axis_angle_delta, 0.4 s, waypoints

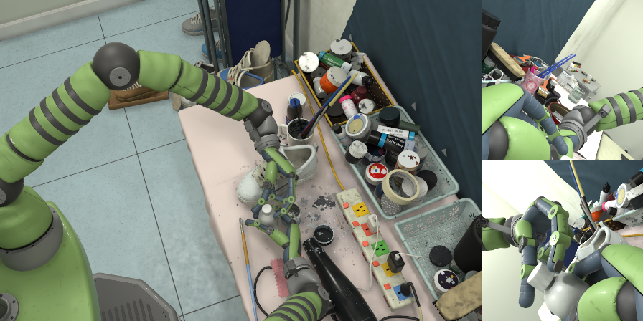R 607 8 885, -60 78 -16, 79 61 0, 13, tips 11 33 148, 25 64 142, 6 57 142. L 639 -4 940, -60 -70 -38, -73 68 -10, 22, tips 15 -13 146, 15 -68 144, 6 -33 81. Camera 470 -564 2106, 11 52 -85, 94 -32 -7

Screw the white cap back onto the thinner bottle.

right position: 0.6 1.0 0.0; rotation: -0.03 0.06 -1.00 19.4; gripper: 0.0; thumb: 0.7 2.8 -0.5; index: -0.4 -2.3 -0.7; middle: -0.1 -0.9 -0.4
left position: 0.0 0.0 0.0; rotation: -0.01 0.01 1.00 19.5; gripper: 2.0; thumb: -0.1 0.2 -0.2; middle: 0.1 -0.1 0.1
